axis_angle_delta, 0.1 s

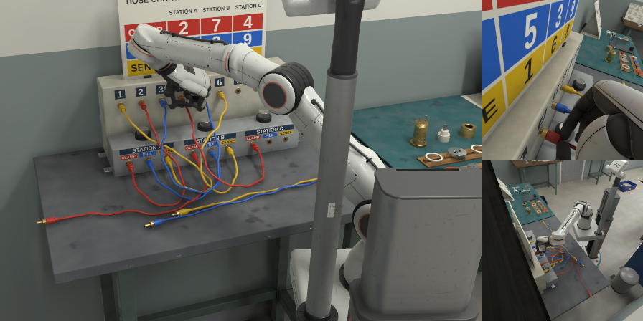R 615 457 166, 32 15 -94, 30 -95 -5, 0, tips 22 54 154, 26 78 157, 9 62 100, -14 57 89, -30 56 80. Base. Camera -1064 388 926, 87 -5 -49, -5 -100 2

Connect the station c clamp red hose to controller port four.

position: 1.1 0.5 0.1; rotation: -0.14 -0.71 0.70 0.4; thumb: 0.3 0.3 -0.1; index: 0.1 -0.6 -0.3; middle: 0.0 0.0 -0.1; ring: 0.0 0.1 -0.1; little: 0.0 0.0 0.0
